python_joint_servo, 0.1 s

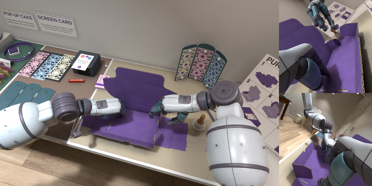R joints 45 46 -19 85 105 -89 -78, 641 -319 114, 1 33 -94, -3 94 33, 35, tips 21 20 153, 22 96 155, 8 54 93. L joints 46 22 -53 100 29 -39 -7, 671 -138 22, 39 -23 -89, -44 81 -40, 0, tips 16 -51 151, 26 -68 156, 9 -56 78. Torso joints 513. Base. Camera 236 -320 745, 62 14 -77, 26 -97 3
right.servo_j([0.786, 0.798, -0.325, 1.484, 1.834, -1.546, -1.368])
right.gripper.move(0.035)
right.move_thumb(0.021, 0.020, 0.153)
right.move_index(0.022, 0.096, 0.155)
right.move_middle(0.008, 0.054, 0.093)
left.servo_j([0.808, 0.377, -0.923, 1.752, 0.507, -0.673, -0.116])
left.gripper.move(0.000)
left.move_thumb(0.016, -0.051, 0.151)
left.move_index(0.026, -0.068, 0.156)
left.move_middle(0.009, -0.056, 0.078)
torso.move(0.513)
base.move(0.000, 0.000, 0.000)

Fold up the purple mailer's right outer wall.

right.servo_j([0.820, 0.780, -0.302, 1.282, 1.913, -1.648, -1.480])
right.move_thumb(0.022, 0.020, 0.153)
left.servo_j([0.813, 0.378, -0.935, 1.721, 0.534, -0.646, -0.132])
left.move_thumb(0.023, -0.062, 0.147)
left.move_index(0.028, -0.050, 0.149)
